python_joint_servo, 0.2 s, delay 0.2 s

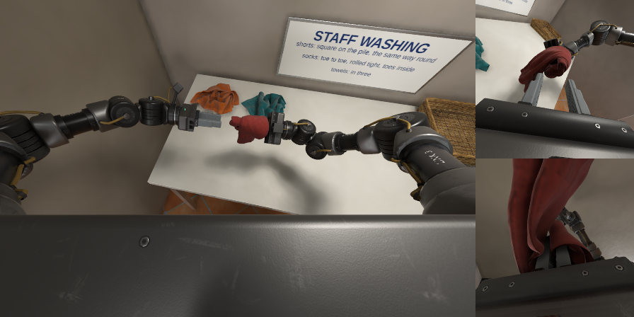R joints 60 27 -124 72 57 43 -130, 506 -36 304, 0 98 21, -83 12 -55, 7. L joints 60 44 -86 97 -16 30 -100, 507 68 327, 0 -98 -22, -89 -10 44, 41. Torso joints 943. Base. Head 0 63. Camera 114 0 818, 45 0 -89, 0 -100 0
right.servo_j([1.054, 0.469, -2.159, 1.265, 0.993, 0.756, -2.271])
right.gripper.move(0.007)
left.servo_j([1.042, 0.760, -1.509, 1.686, -0.273, 0.524, -1.741])
left.gripper.move(0.041)
torso.move(0.943)
base.move(0.000, 0.000, 0.000)
head.move(0.000, 1.099)

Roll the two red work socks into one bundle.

right.servo_j([1.081, 0.478, -2.186, 1.295, 0.974, 0.732, -2.288])
left.servo_j([0.956, 0.750, -1.384, 1.667, -0.353, 0.540, -1.066])
left.gripper.move(0.054)
head.move(-0.002, 1.098)
